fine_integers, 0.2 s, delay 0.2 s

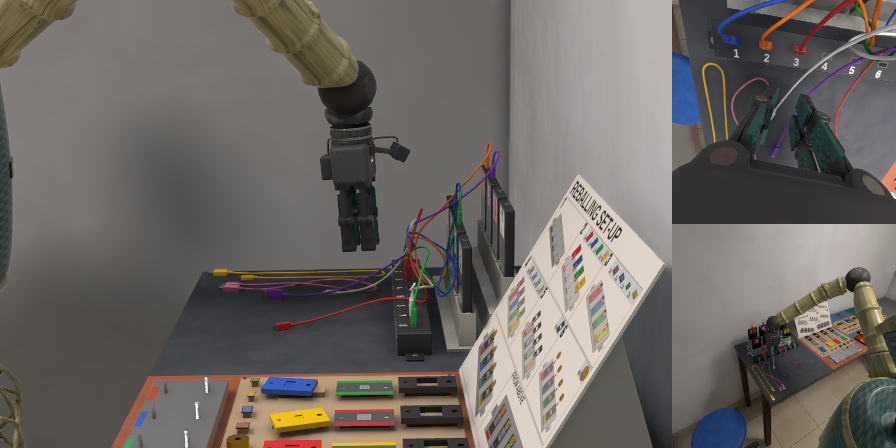R 718 -273 99, 6 -3 -100, -42 -91 0, 26. Base. Camera 284 -1889 521, 23 94 -23, 97 -24 -3
71796,-27338,9868,30517,-6725,992,2583,0,0,0

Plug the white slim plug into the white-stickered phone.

69389,-25194,9006,30274,-9881,-2791,4182,5,1,-1
